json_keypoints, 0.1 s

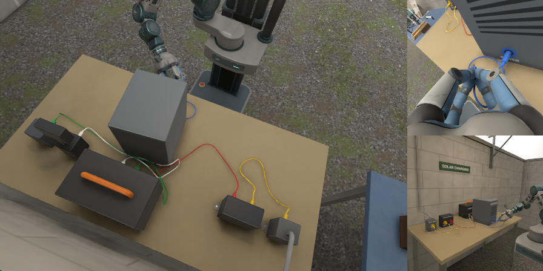R 476 -89 87, 44 73 -53, -3 -57 -82, 4, tips 0 -9 160, 9 0 160, 0 14 156, -14 0 156. Base. Camera 1020 207 922, -42 -10 -90, -41 91 9
{"arm": {"points": [424.1, -176.2, 150.2, 476.7, -81.8, 96.6, 476.0, -95.3, 77.4], "thumb": [0.0, -8.8, 159.7], "index": [9.4, 0.0, 160.4], "middle": [0.0, 13.7, 155.9], "ring": [-13.6, 0.0, 155.9]}, "base": [0.0, 0.0, 0.000]}

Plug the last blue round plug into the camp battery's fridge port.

{"arm": {"points": [423.8, -224.2, 150.8, 481.2, -132.7, 97.5, 479.0, -143.3, 80.7], "thumb": [0.0, 4.2, 152.7], "index": [-10.0, 0.0, 149.5], "middle": [0.0, 5.6, 151.7], "ring": [-4.8, 0.0, 151.1]}, "base": [0.2, 0.0, 0.000]}
